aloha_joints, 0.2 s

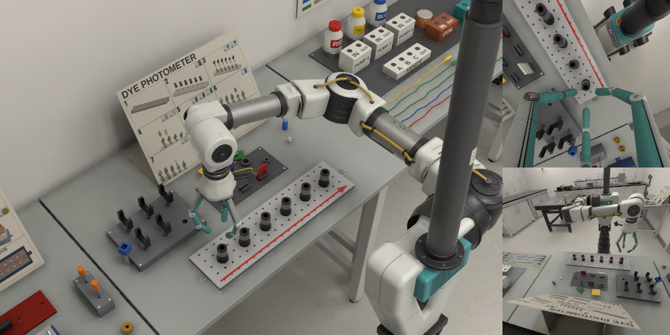R joints 100 3 -82 81 -87 99 136, 477 156 148, -1 0 -100, -54 84 1, 42, tips 0 -27 199, 24 14 199, -24 13 199. Torso joints 268. Base. Camera -278 703 1406, 51 -43 -75, -65 -76 0
[1.744, 0.059, -1.428, 1.417, -1.524, 1.726, 2.372, 0.24, 0.000, -0.027, 0.199, 0.024, 0.014, 0.199, -0.024, 0.013, 0.199, 0.268, 0.000, 0.000, 0.000]

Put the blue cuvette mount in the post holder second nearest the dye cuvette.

[1.745, 0.040, -1.433, 1.397, -1.526, 1.728, 2.370, 0.24, 0.000, -0.027, 0.199, 0.024, 0.014, 0.199, -0.024, 0.013, 0.199, 0.268, 0.007, 0.020, 0.000]
